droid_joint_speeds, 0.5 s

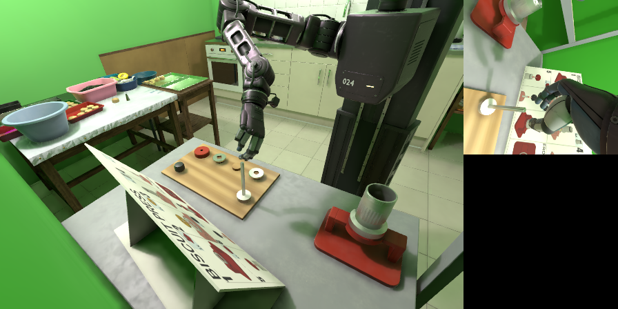R joints 114 40 -127 122 41 -38 34, 512 -74 1018, 47 -21 -85, 41 91 0, 26, tips 12 20 104, 20 59 105, 5 59 105, -8 34 56, -18 33 50. Torso joints 698. Base. Camera 789 268 1327, -47 -66 -58, -78 62 -7

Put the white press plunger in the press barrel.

[-0.10, 0.01, 0.02, -0.03, -0.09, 0.02, 0.02, 0.67, 0.000, 0.000, 0.000, 0.000, 0.000, 0.000, 0.000, 0.000, 0.000, 0.000, 0.000, 0.000, 0.000, 0.000, 0.000, 0.000, 0.000, 0.000, 0.000]
